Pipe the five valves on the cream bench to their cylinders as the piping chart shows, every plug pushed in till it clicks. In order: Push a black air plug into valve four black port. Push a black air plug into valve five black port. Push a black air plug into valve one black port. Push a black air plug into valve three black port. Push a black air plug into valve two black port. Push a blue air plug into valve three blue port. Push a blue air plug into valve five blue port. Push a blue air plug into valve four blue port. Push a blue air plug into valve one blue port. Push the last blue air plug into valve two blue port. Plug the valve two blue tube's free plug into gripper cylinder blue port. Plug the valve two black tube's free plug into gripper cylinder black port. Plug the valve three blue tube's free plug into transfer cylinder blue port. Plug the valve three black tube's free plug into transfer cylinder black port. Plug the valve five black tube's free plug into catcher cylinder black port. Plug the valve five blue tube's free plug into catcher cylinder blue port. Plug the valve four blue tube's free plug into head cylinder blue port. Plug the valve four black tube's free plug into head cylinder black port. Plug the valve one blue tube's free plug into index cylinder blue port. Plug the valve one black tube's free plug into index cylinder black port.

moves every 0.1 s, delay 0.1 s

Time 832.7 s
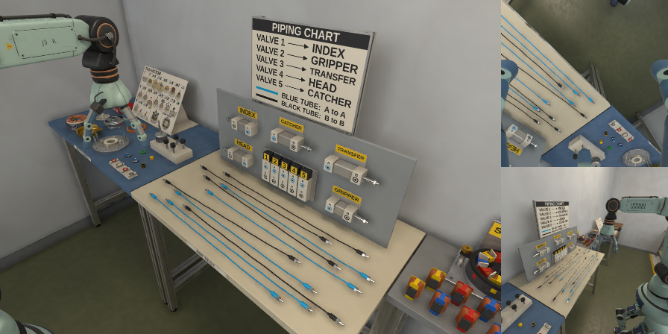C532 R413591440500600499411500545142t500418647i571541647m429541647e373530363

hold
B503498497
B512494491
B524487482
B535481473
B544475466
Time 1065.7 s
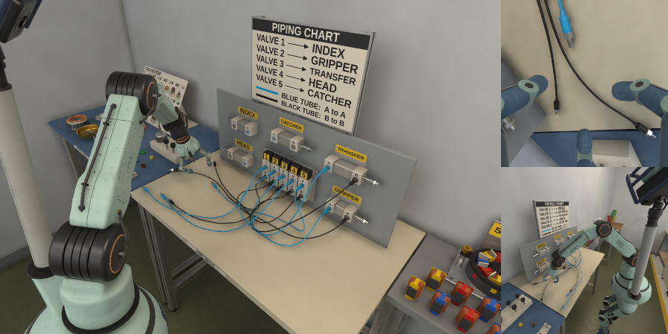C532 R443672531523594526404517523067t500450647i533519640m468519639e426563443

R504503506505516510500t500512490i491495496m509495497
R504502506505516509500t500512488i492495499m506497499
R505502506504516509500t500511492i495497500m505497500
R505502506504515509500t500509496i496498500m504498500
R505502507504515509500t500507499
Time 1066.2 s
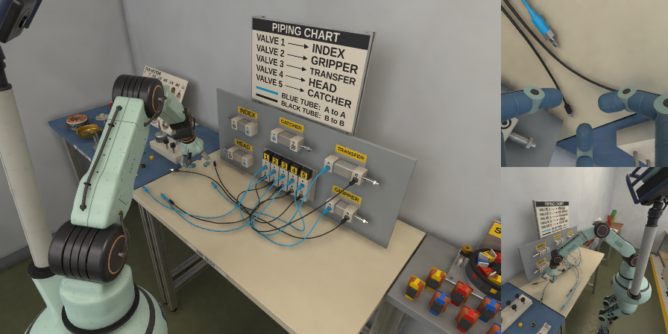C532 R445673534515595528415498552036t500469634i520511633m480512633e429565444

R505502507504516510500t500505500i498499500
R505502506504516509500t500504500
R505502506504516509500t500503499i499499499m501499499
R505502506504516510500t500505498i495497497m505497497
R505502506504516510500t500501499i498499499m502499499
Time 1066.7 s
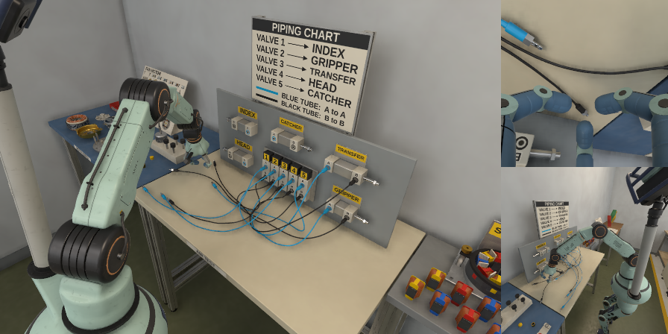C532 R448674538508595531436481574026t500477633i517510633m483510633e432568446

R506502506504516509500t500504498i495497497m505497497
R505502506504516509500t500500501i503502502m497501502
R505502506504516510500i503502502
R505501506503515510500m496502502
R506501506503516510500
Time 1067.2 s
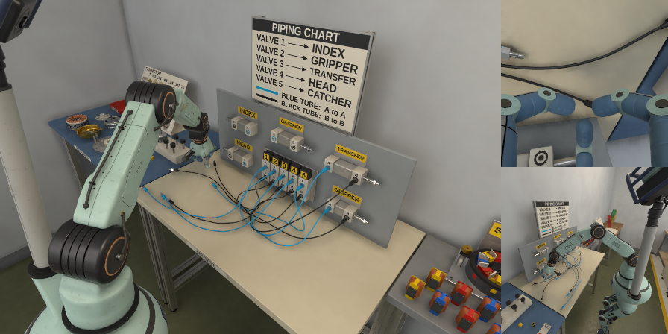C532 R450676541501593537466466588021t500480632i516509632m484509632e436570446

R505502507503516510500
R505502507503515510500
R505502506503516510500
R505502506503516510500
R505502506503515510500
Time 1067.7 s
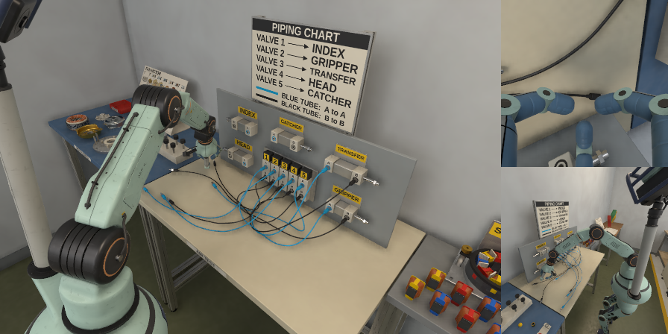C532 R453676545496591542500458591024t500480633i517510633m483510632e439572447

R505502506503515510500
R506502506503516511500
R505502506502516511500
R505502506502515510500
R505502507502515510500
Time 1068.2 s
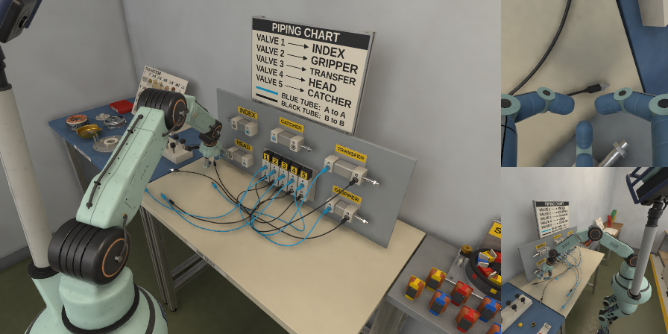C532 R455677549492588548535458584024t500480633i517510633m483510632e441575448

R505502507502516511500
R505502506503516511500
R505502506503515511500
R505502506502515511500
R505502506502514510500
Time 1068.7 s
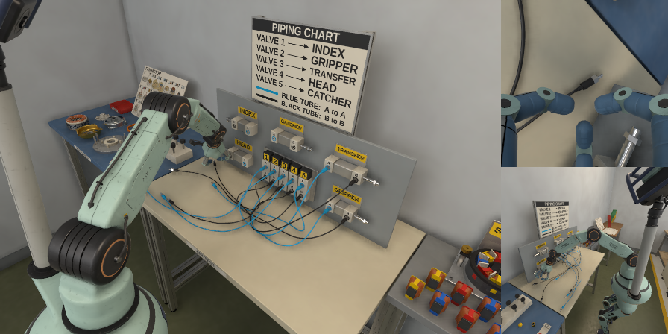C532 R458678552489584554565465567024t500480633i517510633m483510632e444578449

R503501504501508506500
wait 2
R499500500500500500500
hold
R500500500
R500502501
